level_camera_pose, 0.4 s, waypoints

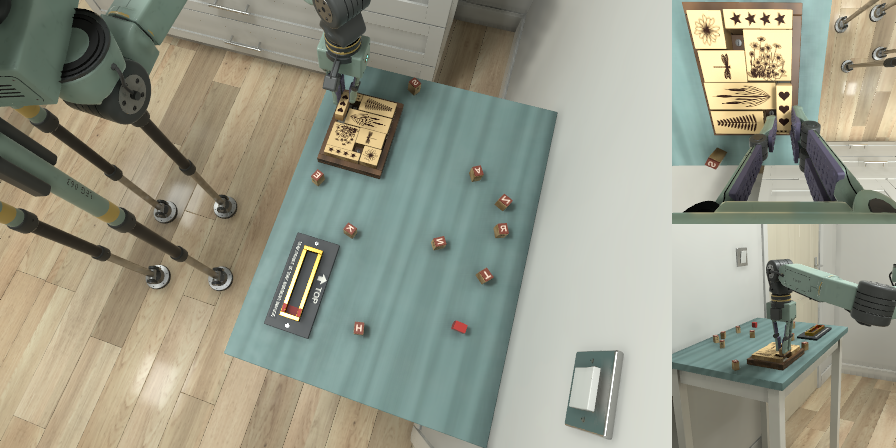R -24 763 525, -1 100 0, -95 -1 32, 17. Base. Camera 832, -6 95 30, 100 6 0
R494691381499600500405499532017 B500500500

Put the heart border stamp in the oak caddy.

R494693381500600500405500533009 B499500500
